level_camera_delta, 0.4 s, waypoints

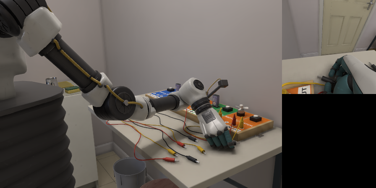R 272 403 740, 48 87 -2, -4 0 -100, 6, tips 18 31 106, 18 62 107, 6 43 74, -10 40 66, -21 39 59. Base. Camera 1261, -1 28 96, 100 5 0

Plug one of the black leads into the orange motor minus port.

R500502500500500500494t500504501i501496501m500500500r500500500l500500500 B500500500
